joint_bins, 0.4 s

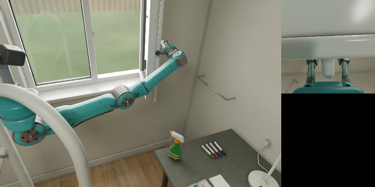R joints 35 87 31 85 -81 -152, 1137 -308 1418, 72 70 0, 0 0 100, 50. Camera -62 -677 1841, 77 33 -54, 41 -91 2

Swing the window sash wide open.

140 115 156 131 116 142 140
